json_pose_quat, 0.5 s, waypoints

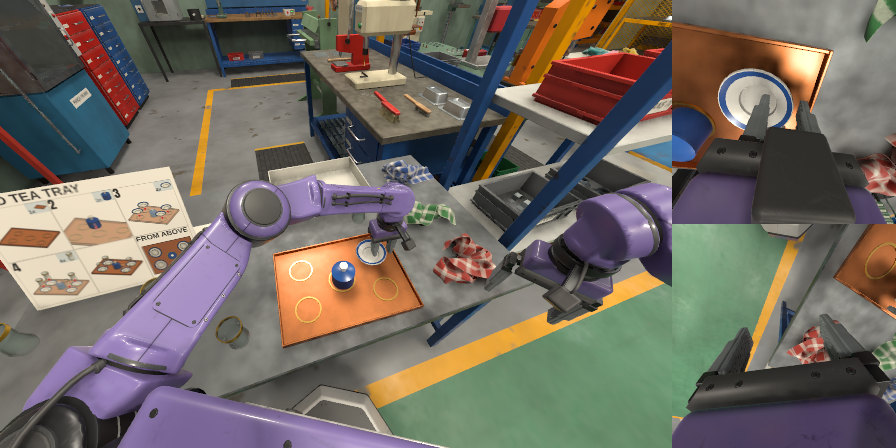R 361 -299 991, 0 0 -100, 45 89 0, 94. L 556 -60 822, 0 0 -100, 39 -92 0, 40. Base. Head 10 48. Camera 128 13 1395, 66 11 -74, 17 -99 0
{"right": {"position": [0.361, -0.299, 0.991], "rotation": [0.001, -0.232, -0.973, 0.001], "gripper": 0.094}, "left": {"position": [0.556, -0.060, 0.822], "rotation": [0.002, -0.980, -0.198, -0.001], "gripper": 0.040}, "base": [0.000, 0.000, 0.000], "head": [0.167, 0.837]}

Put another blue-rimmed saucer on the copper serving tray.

{"left": {"position": [0.557, -0.055, 0.867], "rotation": [0.001, -0.979, -0.202, 0.000]}, "base": [0.001, 0.000, 0.000]}
